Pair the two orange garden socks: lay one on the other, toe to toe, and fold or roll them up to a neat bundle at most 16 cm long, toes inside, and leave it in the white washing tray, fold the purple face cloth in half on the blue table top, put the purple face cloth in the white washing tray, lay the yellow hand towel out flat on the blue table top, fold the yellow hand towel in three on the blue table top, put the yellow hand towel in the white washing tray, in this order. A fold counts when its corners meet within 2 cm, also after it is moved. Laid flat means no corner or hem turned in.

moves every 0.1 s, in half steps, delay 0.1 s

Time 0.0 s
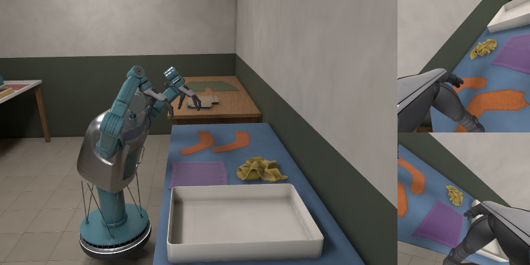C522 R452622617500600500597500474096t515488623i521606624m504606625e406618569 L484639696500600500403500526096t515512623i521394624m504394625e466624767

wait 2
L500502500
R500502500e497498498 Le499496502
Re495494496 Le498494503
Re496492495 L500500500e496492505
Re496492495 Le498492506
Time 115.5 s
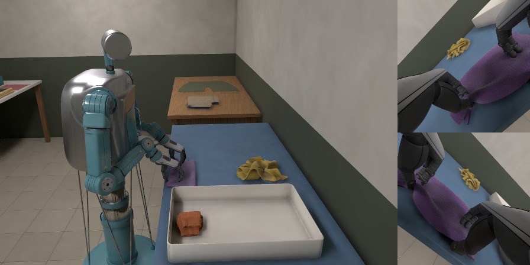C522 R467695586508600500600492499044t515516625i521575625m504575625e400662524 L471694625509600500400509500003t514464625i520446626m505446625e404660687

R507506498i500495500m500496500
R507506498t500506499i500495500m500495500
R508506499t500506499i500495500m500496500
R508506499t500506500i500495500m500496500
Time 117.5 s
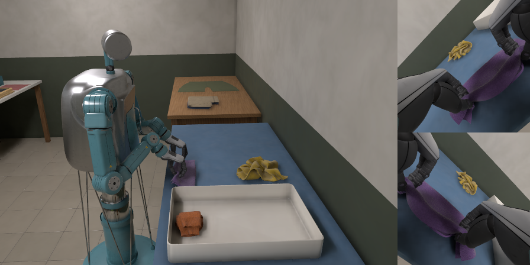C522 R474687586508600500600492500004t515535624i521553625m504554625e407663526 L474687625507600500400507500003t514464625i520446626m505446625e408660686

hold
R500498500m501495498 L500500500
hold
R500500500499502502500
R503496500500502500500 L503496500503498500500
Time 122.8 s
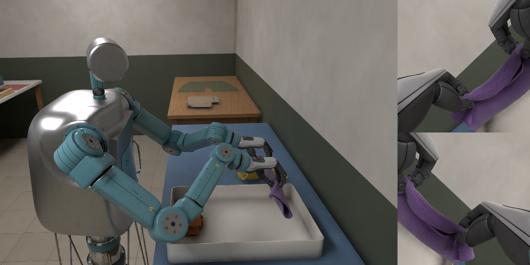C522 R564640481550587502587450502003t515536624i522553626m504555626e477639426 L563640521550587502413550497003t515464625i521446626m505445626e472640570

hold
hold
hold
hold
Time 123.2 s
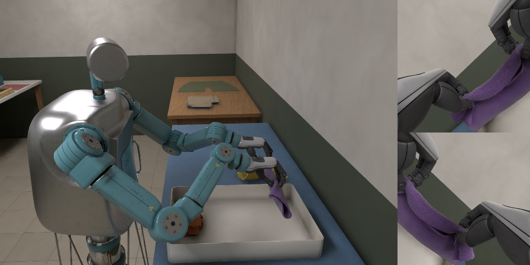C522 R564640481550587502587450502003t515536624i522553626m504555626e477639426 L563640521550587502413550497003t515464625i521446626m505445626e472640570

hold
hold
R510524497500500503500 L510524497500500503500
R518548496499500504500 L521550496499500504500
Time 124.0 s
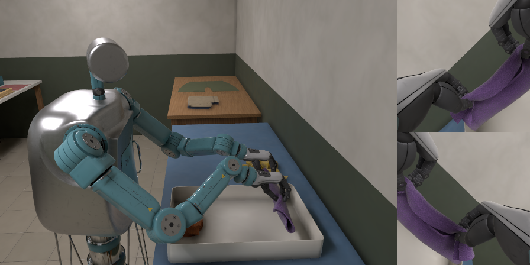C522 R569657480545589501589455502003t515536624i522553626m504555626e476641427 L568656520545589501411545498003t515464625i521446626m505446626e471642567

R470576497499500512500e478520493 L471576498499500512500e479520504
R453568499500500513500e472522487 L453568499500500513500t502480493
R441558498500500513500e468526483 L440558500500500513500
R434550498500500513500 L434550498500500513500
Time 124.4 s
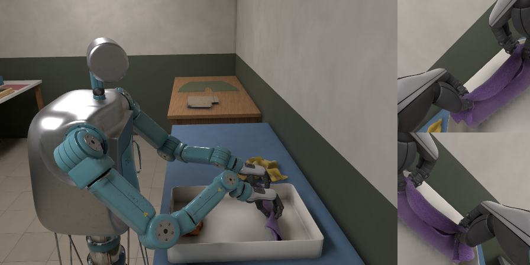C522 R561672479536593501593464502003t515536624i522553626m504555626e471645426 L561673520536593501407536498003t515464625i521446626m505446626e467646567

R431544498500500513500 L431544498500500513500
R431540498499500512500 L430540497499500512500
R430536497499500512500 L428536499499500512500
R430532497500500510500 L430532500500500510500
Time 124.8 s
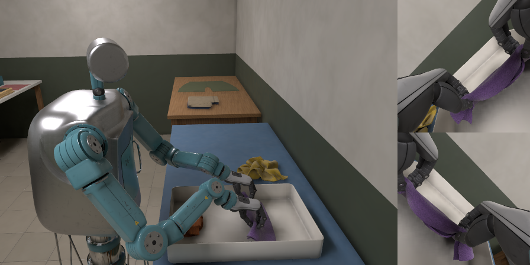C522 R546682479528596501596472502003t515535625i522553625m504554626e463651423 L545682519528596500404528498003t515464625i521446625m505446625e458652570

R434530498500500510500e466514482 L434530498500500510500
R437526500500500510500 L437526497500500510500
R443522499498500509500 L443522499501500508500e471510516
R447520497500500507500 L448520499500500507500
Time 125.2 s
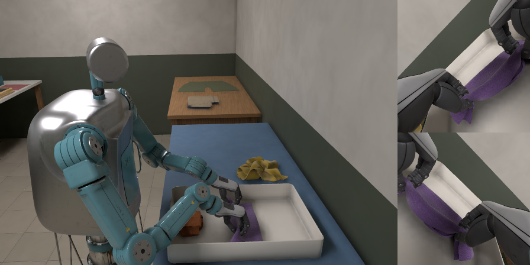C522 R532688479522598501598478502003t515535625i522553625m504554626e455655419 L531688519522598500402522498003t515464625i521447625m505446625e449656573

R454518498500500507500 L454518498500500507500
R460514500 L460514500
R476508499 L476508499500500503500
R493504500500500503500
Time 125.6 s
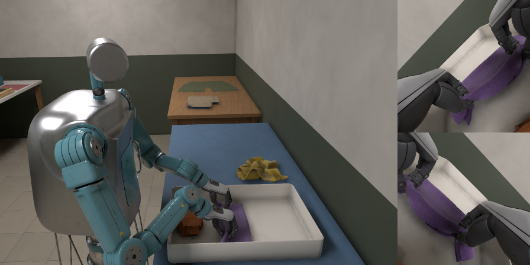C522 R522691478518598500598482502003t515535625i522553625m504554626e448657417 L522691519518598500402518498003t515464625i521447625m505446625e443658575

hold
hold
R497500500m500494497 L497500500t502480493i499511496
R494500501t501508497i498498499m500502499 L494500501t501490496i500503498m499498499
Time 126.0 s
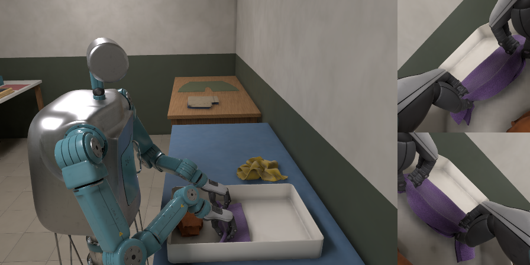C522 R522691478517599500599483502003t515535625i522553625m504554626e448657417 L521691519518598500402518498003t515464625i521447625m505446625e443658575

R493500500t500492500i499514501m500515501 L494500501t500508499i500486501m499485501
R493500500t500481500i499524500m500522500 L493500500t500520499i500480500m500478500
R493500500t500478500 L493500500t500523500i500477500
R494500501t500486500i500515499m500512499 L494500501t500515500m500488500
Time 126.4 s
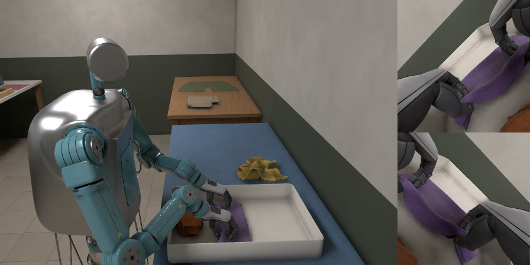C522 R521691478517599501599483502032t515524625i521570626m504571626e447657417 L520691519517598500402517498031t515476625i521431626m504429626e442658576

R494500501i500506500 L494500501
R493500500 L493500500i500498500m500497500
R481500498 L481500498
R471494498 L471496498
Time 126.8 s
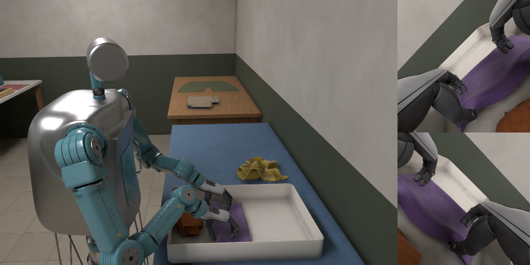C522 R519691478517599500599483502050t515514625i521579626m504579625e446658417 L518691519518598500402518498051t515486624i521420626m504421626e441658576

R473470500e496498492 L473472500
R483442500e511494496 L483442502
R497420498e525492504 L497420510500502503500
R511414496499500502500e539488512 L510412523500504503500
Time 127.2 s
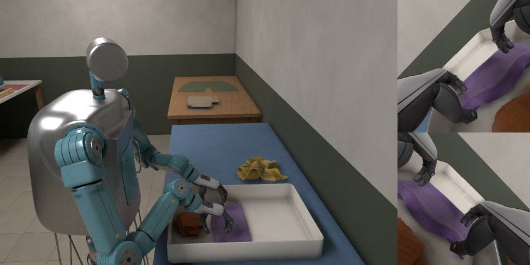C522 R514683478517599501598483502050t515514625i521579626m504579625e445658415 L513683519517598500402517498051t515486624i521420626m504421625e439659577

R530434493498500506500 L528432549501508506500
R546460489498500509500 L543460575501514508500t500499500
R555476487500500510500 L554476588500516510500e526454575
R557482488500500510500 L554482588500516510500
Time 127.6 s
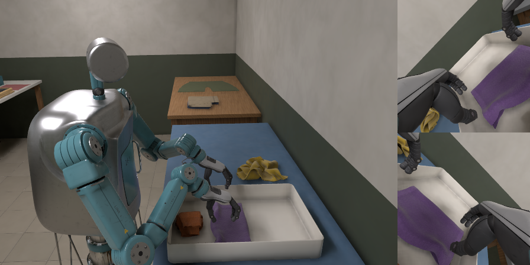C522 R521671476513599500599487503050t515514625i521579626m504580625e454655417 L520671531513599499401513506050t515486624i521420626m504421625e446654584

R548486489501500508500 L545486577501514508500
R536490492501500506500 L535490559500510507500
R519494494 L520494533
L507498510500502500500
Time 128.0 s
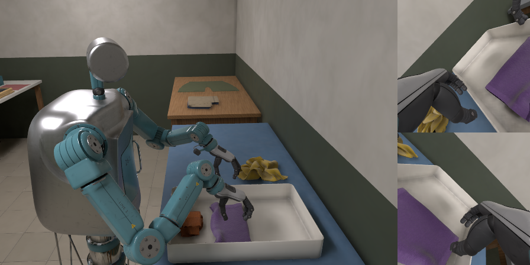C522 R530668474507600500600493502050t515514625i521579626m504580625e461651419 L529668546507600499401507514050t515486624i521420626m504421625e450645596

R501500498 L500500500
hold
hold
B500505500
B499513500
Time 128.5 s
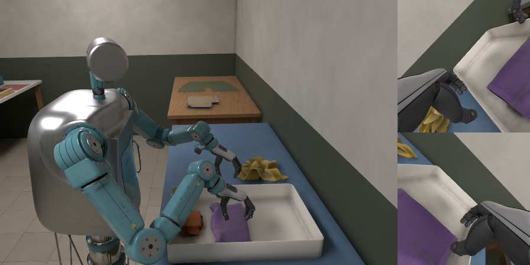C522 R531668474507600500600493502050t515514625i521579626m504580625e462650419 L529668546507600499401507515050t515486624i521420626m504421625e450644597

B499523500
B499532500
B498540500
B498548500
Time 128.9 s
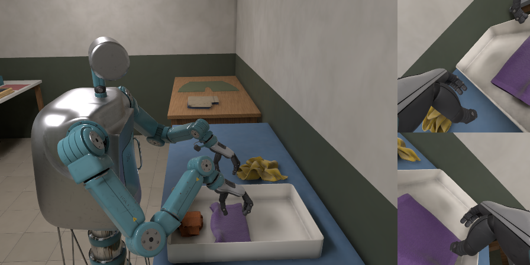C522 R530668483507600500600493502050t515514625i521579626m504580625e461650428 L528668555507600499401507515050t515486624i521420626m504421625e449644606

B497554500
B497559499
B497563499
B497566500
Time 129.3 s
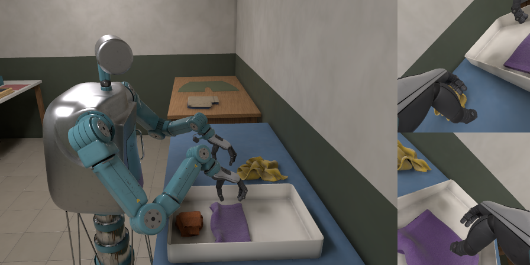C522 R528668506507600500600493502050t515514625i521579626m504580625e459650452 L527668578507600499401507515050t515486624i521420626m504421625e447644629

B497568500
B497568500
B497566500
B497563500
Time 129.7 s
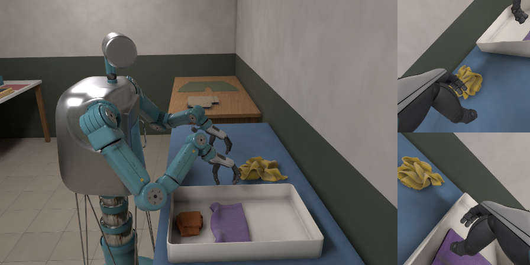C522 R526668536507600500600493502050t515514625i521579626m504580625e457650481 L525668608507600499401507515050t515486624i521420626m504421625e445644659

B497560499
B498555499
B498549500
B498541500
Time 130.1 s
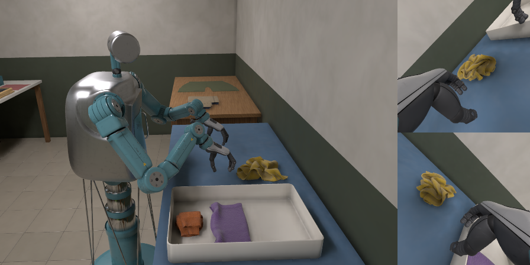C522 R524668563507600500600493502050t515514625i521579626m504580625e455650508 L523668635507600498401507515050t515486624i521420626m504421625e444644686

R500500497 B498533500
B499525500
B499516500
hold
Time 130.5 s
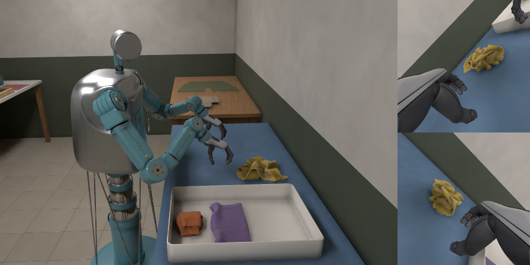C522 R523668578507600500600493502050t515514625i521579626m504580625e454650524 L522668651507600498401507515050t515486624i521420626m504421625e443644701

hold
hold
hold
hold
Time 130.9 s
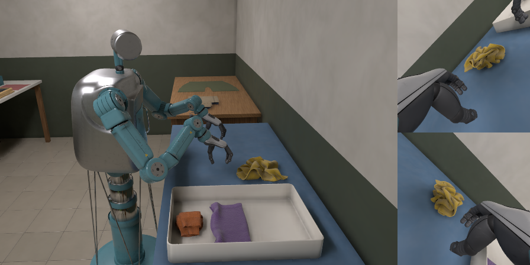C522 R523668579507600500600493502050t515514625i521579626m504580625e454650525 L522668651507600499401507515050t515486624i521420626m504421625e442644703

hold
hold
hold
hold
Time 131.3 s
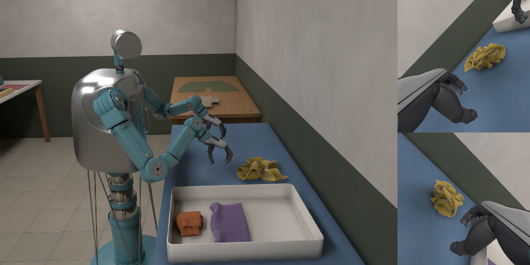C522 R523668579507600500600493502050t515514625i521579626m504580625e454650525 L522668652507600499401507515050t515486624i521420626m504421625e442644703

R520506513500500497500
R542512527500500493500
R558516539500500490500
R568520546500500490500
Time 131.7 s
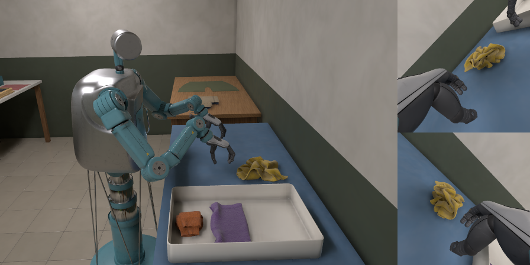C522 R529669583511599500599489502050t515514625i521579626m504580625e457649530 L522668652507600499401507515050t515486624i521420626m504421625e443644703

R573520550501500488500
R573522550502500487500
R573522550501500486500
R574520551500500487500
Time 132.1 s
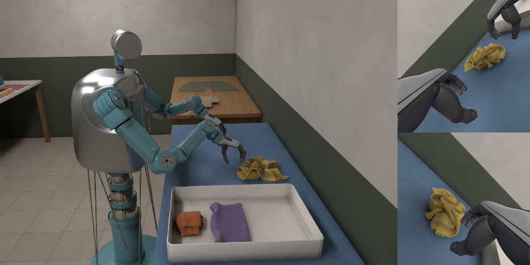C522 R545674593518598500598482502050t515514625i521579626m504580625e463646542 L522668652507600499401507515050t515486624i521420626m504421625e443644703

R574520551500500487500e537462558
R571524549502500487500e541450551
R558532539501500488500e537448543
R543538530502500491500e529454542
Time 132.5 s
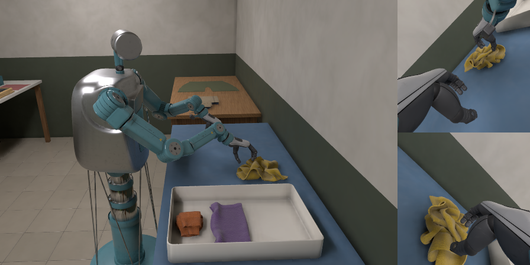C522 R560679604527596500596473502050t515514625i521579626m504580625e472636553 L522668652507600499401507515050t515486624i521420626m504421625e443644703

R524542515e516470532
R509542504e506484522
R500542500e502490517
R498538499e501492518
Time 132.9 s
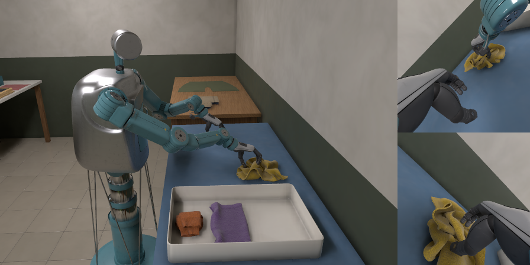C522 R565687607529596501596471502050t515514625i521579626m504580625e474632558 L522668652507600499401507515050t515486624i521420626m504421625e443644703

R500522500e500494513
hold
hold
hold
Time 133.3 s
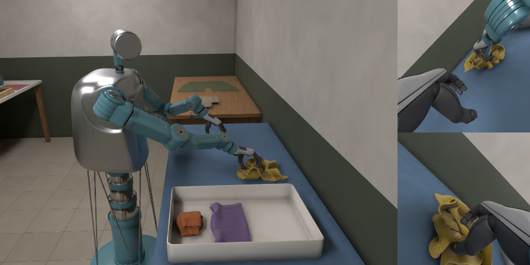C522 R565691607529596501596471502049t514515624i521579626m504580625e474630561 L521668652507600499401507515050t515486624i521420626m504421625e442644703

R500508497
Rt501506500i500495500m500496500
hold
Rt501506500i500494500m500496500
Rt501504500i500494499m500496500
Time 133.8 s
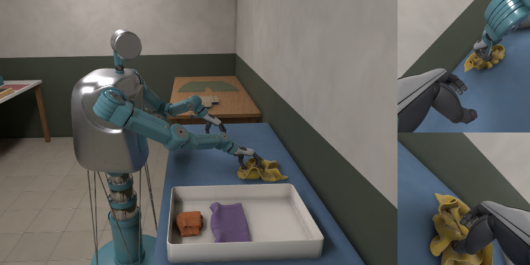C522 R565691607529596501596471502041t515519624i521575626m504576625e474630561 L521668652507600499401507515050t515486624i521420626m504421625e442644703

Rt501503500i500494499m500496500
Rt500503500i500494500m500496500
Rt500503500m500496500
Rt500504500i500496500m500496500
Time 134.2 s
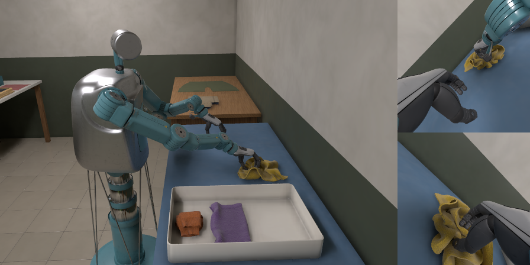C522 R565691607529596501596471502033t515523624i521569625m504572625e474630561 L522668652507600499401507515050t515486624i521420626m504421625e442644703

Ri500494500m500496500
Rt500504500i500494500m500495500
Rt500504500i500494500m500495500
Rt500505500i500493499m500495500
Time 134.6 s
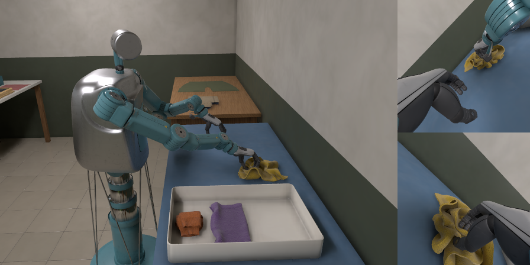C522 R565692607529596501596471502025t515526624i521564626m504567625e474630561 L522668652507600499401507515050t515486624i521420626m504421625e442644703

Rt500505500i500492499m500495500
Rt500506500i500492499m500495500
Rt500506500i500492499m500495500
Rt501502500i500497499m500494500
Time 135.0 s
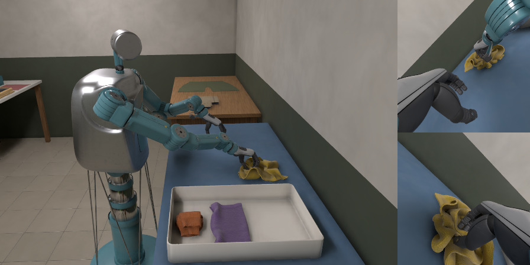C522 R565691607529596501596471502018t515528625i521560626m504562626e474630561 L522668652507600499401507515050t515486624i521420626m504421625e442644703

Rm500494500
Rm500493499
Rt500502499m500493499
Rm500492499
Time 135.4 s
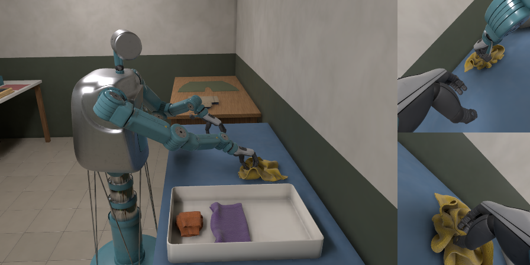C522 R565691607530596501596470502016t515527625i522560626m504557627e474630561 L522668652507600499401507515050t515486624i521420626m504421625e442644703

Rm500492498
Rt501511498i499493498m500496497
Rt502523493i499486495m501493495
Rt503534487i498479491m501489493
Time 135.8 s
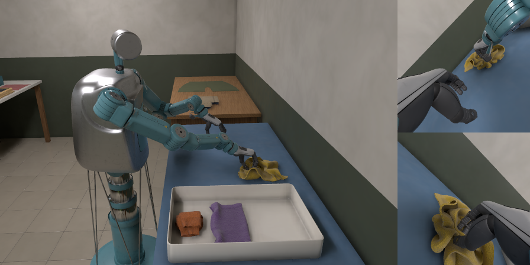C522 R565691607530596501595470502012t515529625i521558626m504554626e474630561 L522668652507600499401507515050t515486624i521420626m504421625e442644703

Rt504533486i499480491m501488494
Rm501488494
Rt504530487i503482492m501488494
hold
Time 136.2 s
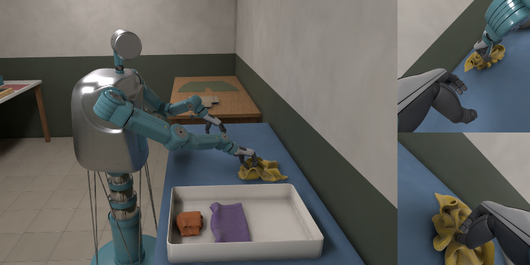C522 R565692607530596501595470502004t515535624i517554624m504553626e474630561 L522668652507600499401507515050t515486624i521420626m504421625e442644703

Rt504530486i501480491m501487493
Rt502531486m502487494
hold
Rm500487494
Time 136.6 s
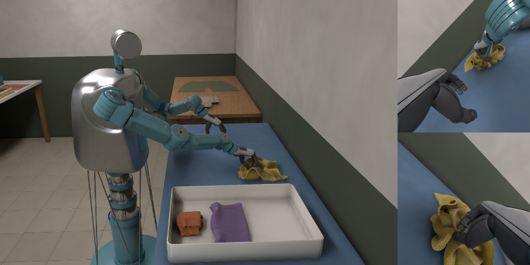C522 R565691606530596501595470502003t518535624i523553625m506552626e474630560 L522668652507600499401507515050t515486624i521420626m504421625e442644703

hold
Rt501532485
Rt501533485i496480490m503488494
hold
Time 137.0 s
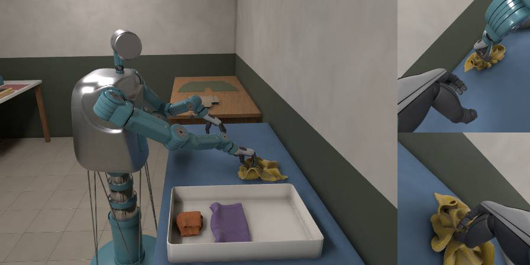C522 R565691606530595501595470502002t518535624i523553625m503550625e474630561 L522668652507600499401507515050t515486624i521420626m504421625e442644703

hold
hold
R488498499500500503500
R464484498500500507500i496479490e504514445
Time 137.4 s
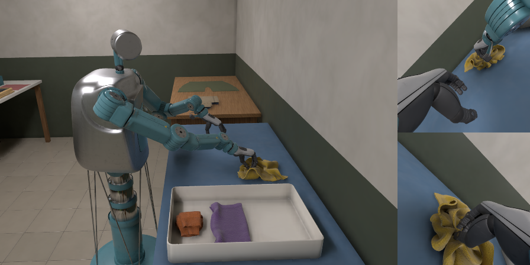C522 R565691606530596501596470502002t519535624i523553625m506551626e474630560 L522668652507600499401507515050t515486624i521420626m504421625e442644703

R434480495499500512500e501522423
R406484495499500514500e489530422
R391492495500500513500t501533485e479536432
R388496496499500512500m499488493
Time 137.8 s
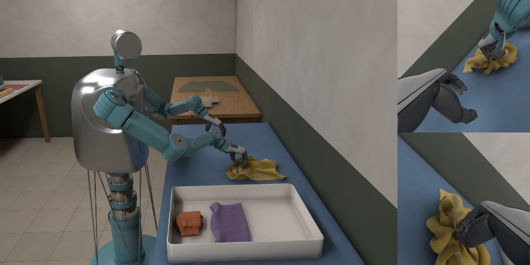C522 R549688606522598501598478502002t518535624i522553625m506550626e473635547 L522668652507600499401507515050t515486624i521420626m504421625e442644703

R389500494499500512500
R391500495499500512500
R389502494499500512500e470526470
R388502496499500512500e466528475
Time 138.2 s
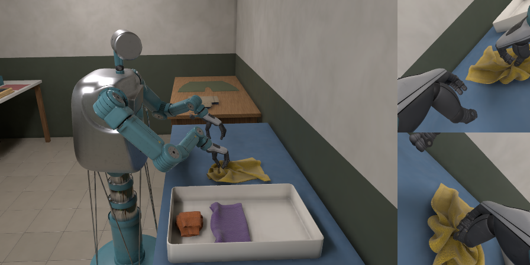C522 R525688605515599500599485502002t519534625i522553625m508549625e467642537 L522668652507600499401507515050t515486624i521420626m504421625e442644703

R388500496499500512500e459534481
R390500497499502512500e458532486
R400500497500502510500e464526491
R415502496500500507500e470520493
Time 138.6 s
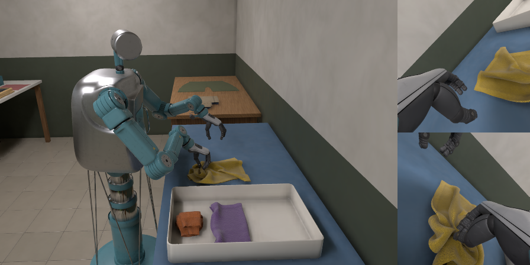C522 R501688604507600500600493502002t519534625i522552625m508549625e459649532 L522668652507600499401507515050t515486624i521420626m504421625e442644703

R442502497500500507500
R476500499
hold
hold
